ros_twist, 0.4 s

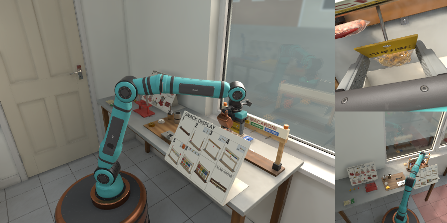R 755 -317 180, 10 3 -99, 32 -95 0, 73. Base. Camera 98 -1203 779, 27 87 -42, 95 -31 -2

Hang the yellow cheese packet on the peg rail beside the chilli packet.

twist: {linear: {x: 0.018, y: 0.006, z: -0.012}, angular: {x: 0.06, y: -0.17, z: 0.00}}
gripper: {position: 0.066}
cmd_vel: {linear: {x: 0.000, y: 0.000}, angular: {z: 0.000}}
